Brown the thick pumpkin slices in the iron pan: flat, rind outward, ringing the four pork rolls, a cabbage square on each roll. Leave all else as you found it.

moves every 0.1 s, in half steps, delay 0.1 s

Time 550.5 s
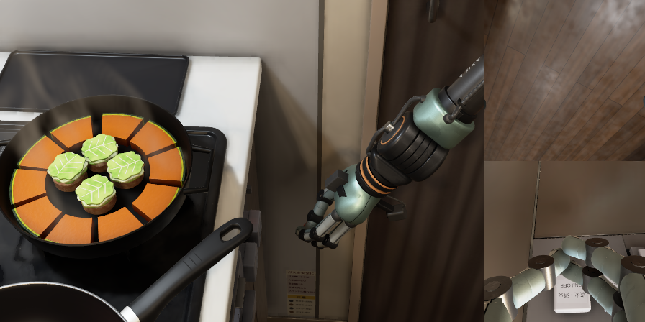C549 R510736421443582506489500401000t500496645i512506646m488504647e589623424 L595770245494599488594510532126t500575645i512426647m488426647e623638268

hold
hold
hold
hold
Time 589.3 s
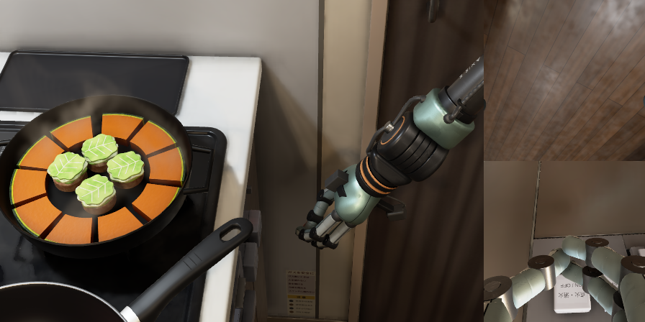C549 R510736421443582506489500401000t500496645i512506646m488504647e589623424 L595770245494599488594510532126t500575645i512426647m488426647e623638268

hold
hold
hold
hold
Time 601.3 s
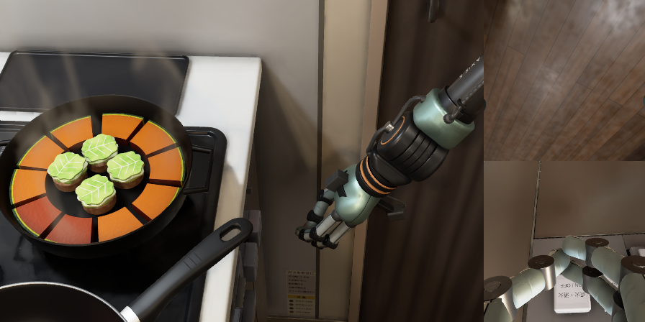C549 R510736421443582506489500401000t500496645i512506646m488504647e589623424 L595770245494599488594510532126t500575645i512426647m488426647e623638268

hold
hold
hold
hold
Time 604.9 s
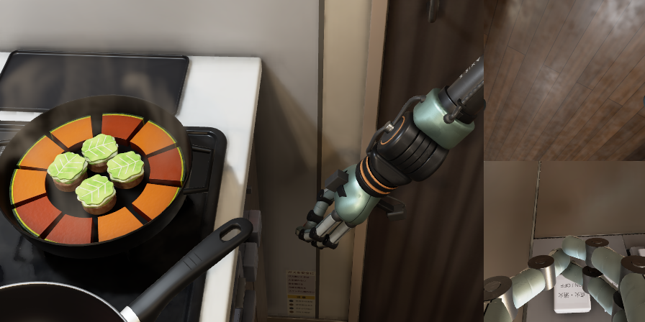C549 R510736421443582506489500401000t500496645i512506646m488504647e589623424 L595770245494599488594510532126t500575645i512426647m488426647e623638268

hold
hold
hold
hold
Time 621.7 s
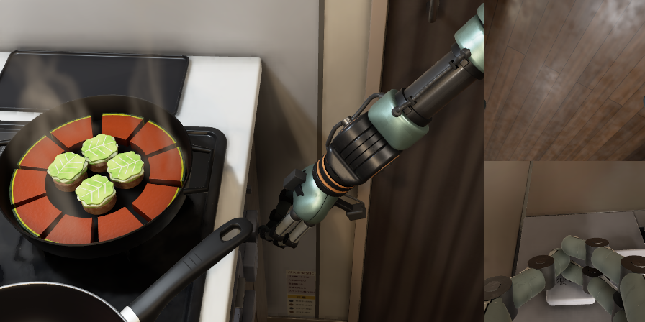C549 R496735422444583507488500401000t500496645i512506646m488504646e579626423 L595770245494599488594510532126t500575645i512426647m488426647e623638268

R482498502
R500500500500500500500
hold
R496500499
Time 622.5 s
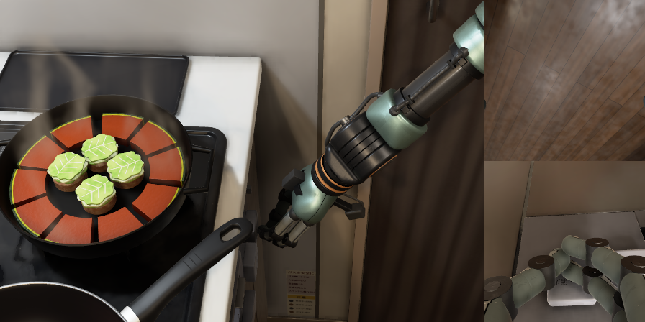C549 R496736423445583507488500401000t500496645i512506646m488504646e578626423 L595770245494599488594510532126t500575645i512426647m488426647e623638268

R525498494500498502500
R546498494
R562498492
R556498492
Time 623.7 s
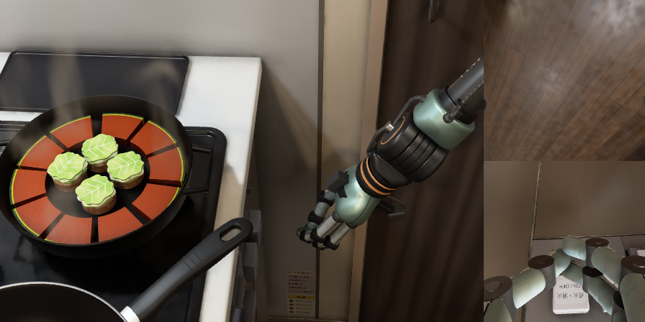C549 R511735421444583506489500401000t500496645i512506646m488504647e589622424 L595770245494599488594510532126t500575645i512426647m488426647e623638268

R504496499t500502499m500498499
R508494498t500499499i500501500m500500499
R514488499t500491501i500507501m500508500
R520484498t500494501i500503501m500505500
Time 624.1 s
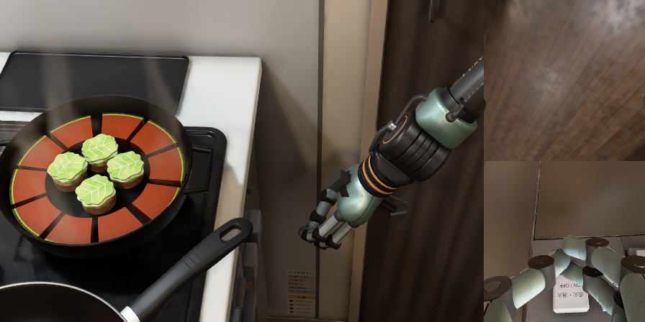C549 R512735421444583506489500401000t500495645i512506646m488505646e590622424 L595770245494599488594510532126t500575645i512426647m488426647e623638268

R528482496t500487501i500510501m500512501
R532478495t500496500i500503500m500504500
R536476494t500490500i500510500m500511500
R536474496t500497500i500503500m500503500
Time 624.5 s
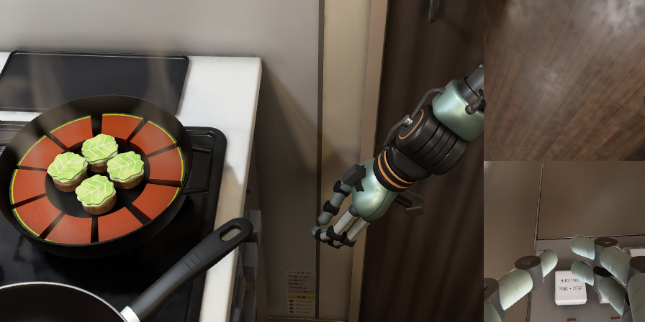C549 R517731420444583506489500401013t500484646i512514647m488514647e594618426 L595770245494599488594510532126t500575645i512426647m488426647e623638268

R538474496t500490500i500510500m500511500
R536474494t500497500i500503500m500503500
R536476494t500490500i500511500m500510500
R532478497t500497500i500503500m500503500
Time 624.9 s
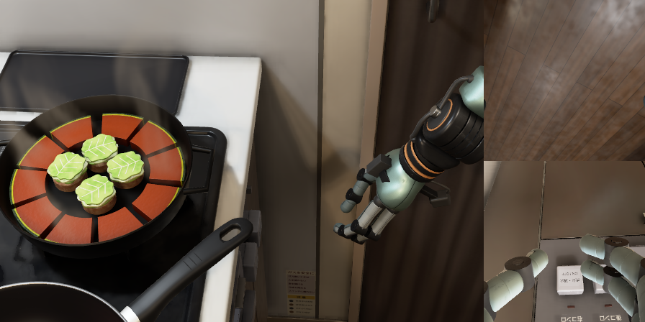C549 R525726419444583506489500401028t500477646i512522647m488522647e601612429 L595770245494599488594510532126t500575645i512426647m488426647e623638268

R528480496t500490500i500510500m500510500
R522482497t500497500i500503500m500503500
R516488497t500490500i500510500m500510500
R512494497t500497500i500503500m500503500
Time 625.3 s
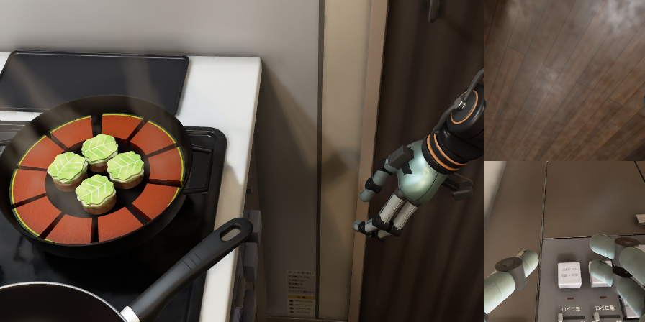C549 R531721418444583506489500401044t500469646i512529647m488529647e605607430 L595770245494599488594510532126t500575645i512426647m488426647e623638268

R504496499t500490500i500510500m500510500
Rt500484500i500516500m500516500
Rt500477500i500523500m500523500
Rt500479499i500524499m500525499
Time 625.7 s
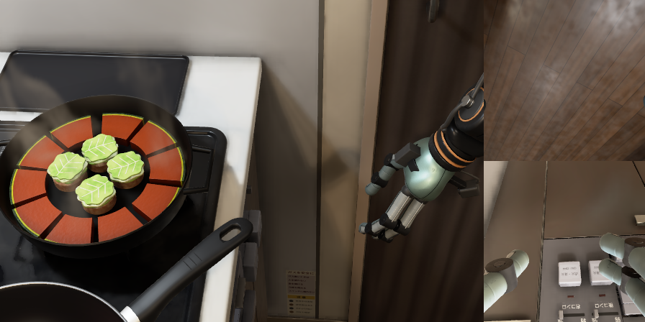C549 R533720418444583506489500401064t500458646i512540647m488540647e606606430 L595770245494599488594510532126t500575645i512426647m488426647e623638268

Rt500484499i500517499m500517499
hold
Rm500503500
Rt500498500
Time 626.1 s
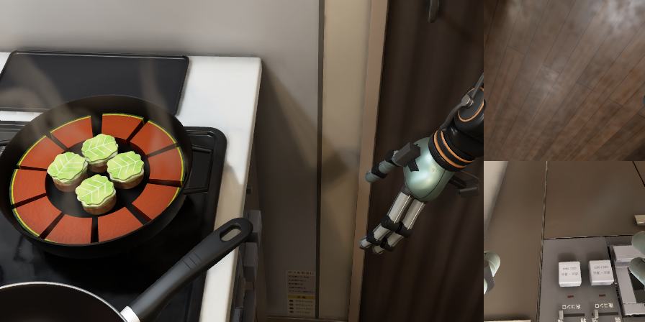C549 R533720418444583506489500401110t500436646i512563647m488563646e606606430 L595770245494599488594510532126t500575645i512426647m488426647e623638268

Rt500499500
hold
hold
hold
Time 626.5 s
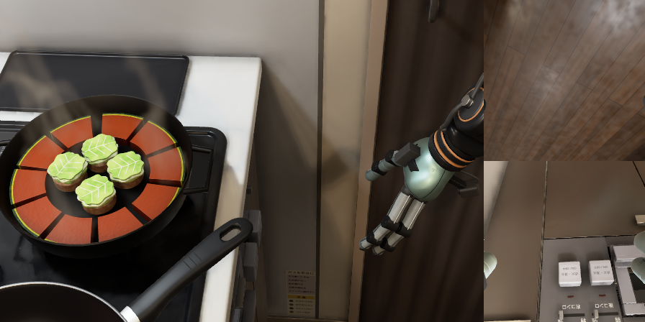C549 R533720418444583506489500401113t500434645i512564647m488564647e606606430 L595770245494599488594510532126t500575645i512426647m488426647e623638268

hold
hold
hold
hold
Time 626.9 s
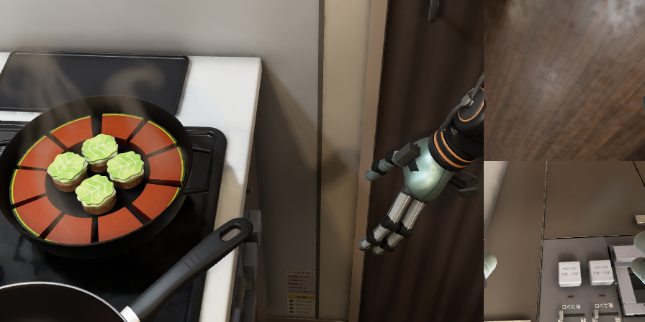C549 R533720418444583506489500401113t500434645i512564647m488564647e606606430 L595770245494599488594510532126t500575645i512426647m488426647e623638268

hold
hold
hold
hold
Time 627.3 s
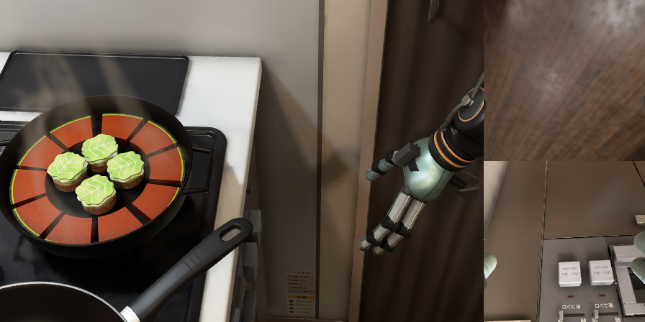C549 R533720418444583506489500401113t500434645i512564647m488564647e606606430 L595770245494599488594510532126t500575645i512426647m488426647e623638268

hold
hold
hold
hold
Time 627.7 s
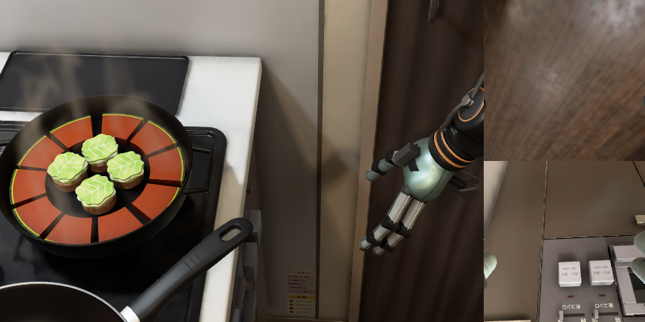C549 R533720418444583506489500401113t500434645i512564647m488564647e606606430 L595770245494599488594510532126t500575645i512426647m488426647e623638268

hold
hold
hold
hold
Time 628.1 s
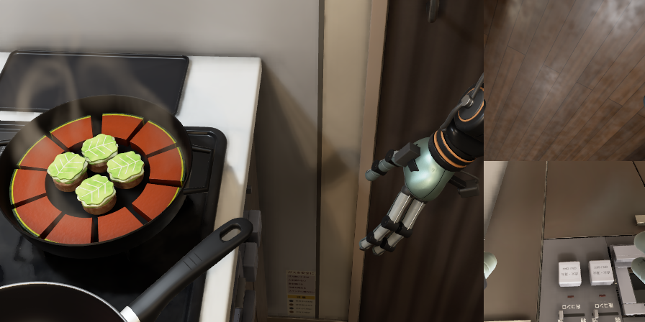C549 R533720418444583506489500401113t500434645i512564647m488564647e606606430 L595770245494599488594510532126t500575645i512426647m488426647e623638268

hold
hold
hold
hold
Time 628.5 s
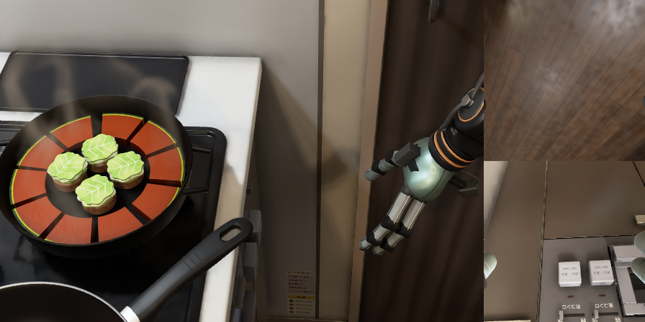C549 R533720418444583506489500401113t500434645i512564647m488564647e606606430 L595770245494599488594510532126t500575645i512426647m488426647e623638268

done
